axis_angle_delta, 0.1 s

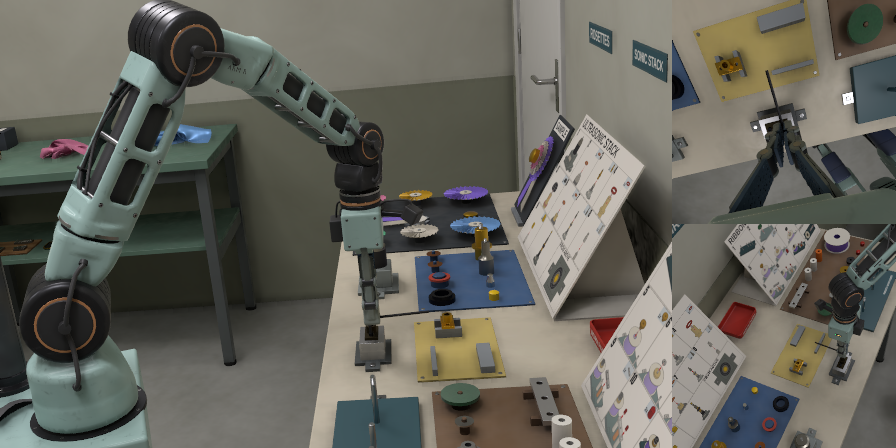R 472 157 80, 0 0 -100, -32 -95 0, 3. Base. Camera 131 -1048 646, 23 92 -31, 96 -27 -10

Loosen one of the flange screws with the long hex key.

position: 0.0 0.2 0.0; rotation: 0.02 0.00 1.00 27.0; gripper: 0.0
